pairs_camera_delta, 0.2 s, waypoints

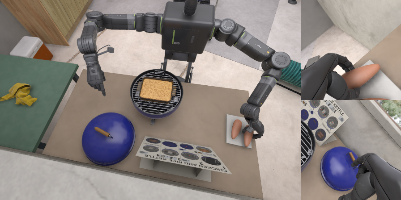R -253 -74 799, 3 45 89, 15 88 -45, 57, tips 15 -2 124, 15 96 126, 7 44 74, -10 40 66, -22 39 59. L 618 215 916, -3 57 82, -92 -34 20, 44, tips 15 -17 124, 24 -75 125, 6 -77 125, -10 -41 56, -22 -41 51. Base. Camera 973, -3 -45 -89

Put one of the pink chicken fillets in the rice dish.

R: position x=+0 y=+0 z=+0 rotation rx=+0.0 ry=-0.1 rz=-0.1 grip=-1 thumb thumb_x=+0 thumb_y=+1 thumb_z=+0 index index_x=+0 index_y=-1 index_z=+0 middle middle_x=+0 middle_y=+0 middle_z=+0 ring ring_x=+0 ring_y=+0 ring_z=+0 little little_x=+0 little_y=+0 little_z=+0 | L: position x=+0 y=-1 z=-1 grip=-15 thumb thumb_x=+0 thumb_y=-12 thumb_z=-2 index index_x=-1 index_y=+6 index_z=-1 middle middle_x=+0 middle_y=+6 middle_z=-2 ring ring_x=-1 ring_y=-2 ring_z=-1 little little_x=+0 little_y=+0 little_z=+0 | base forward=+0 left=+0 turn_left=+0.0
